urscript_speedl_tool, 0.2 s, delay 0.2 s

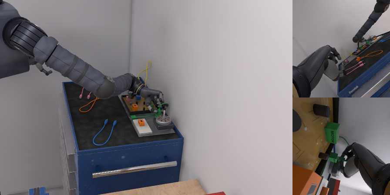R 108 793 1425, 29 50 -82, 95 -7 29, 0, tips 16 37 107, 18 60 109, 7 45 63, -10 43 56, -22 42 50. L -432 718 1679, 74 67 -3, -67 74 4, 8, tips 17 -30 106, 18 -64 108, 6 -43 74, -10 -40 66, -21 -39 60. Base. Camera 841, 3 45 89, 100 -6 0

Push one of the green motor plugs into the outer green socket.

speedl(in_tool([-0.007, 0.002, 0.003, 0.00, 0.00, 0.00]), a=5) # right
rq_move(245) # right
set_thumb([-0.001, -0.021, 0.000]) # right
set_index([0.000, 0.021, 0.001]) # right
set_middle([0.000, 0.000, 0.000]) # right
set_ring([0.000, 0.000, 0.000]) # right
set_little([0.000, 0.000, 0.000]) # right
speedl(in_tool([0.000, 0.000, 0.000, 0.00, 0.00, 0.00]), a=5) # left
rq_move(231) # left
set_thumb([0.000, 0.000, 0.000]) # left
set_index([0.000, 0.000, 0.000]) # left
set_middle([0.000, 0.000, 0.000]) # left
set_ring([0.000, 0.000, 0.000]) # left
set_little([0.000, 0.000, 0.000]) # left
set_base([0.000, 0.000, 0.00])
